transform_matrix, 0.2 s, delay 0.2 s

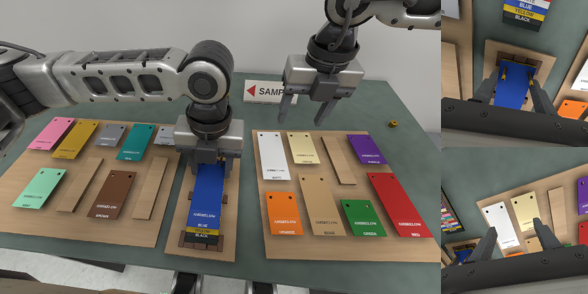R 427 -125 100, 1 1 -100, 0 -100 0, 65. L 320 50 37, -7 1 -100, 0 -100 -1, 57. Base. Head 6 52. Camera 115 8 376, 62 7 -78, 11 -99 0
right matrix: 1.000 0.003 0.005 0.427 0.003 -1.000 0.005 -0.125 0.005 -0.005 -1.000 0.100; gripper: 0.065
left matrix: 0.998 0.005 -0.068 0.320 0.006 -1.000 0.010 0.050 -0.068 -0.011 -0.998 0.037; gripper: 0.057
base: 0.000 0.000 0.000
head: 0.108 0.901

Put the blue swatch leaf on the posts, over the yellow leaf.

right matrix: 1.000 0.003 0.005 0.427 0.003 -1.000 0.004 -0.126 0.005 -0.004 -1.000 0.100
left matrix: 0.998 0.005 -0.068 0.320 0.006 -1.000 0.010 0.050 -0.068 -0.010 -0.998 0.032; gripper: 0.070
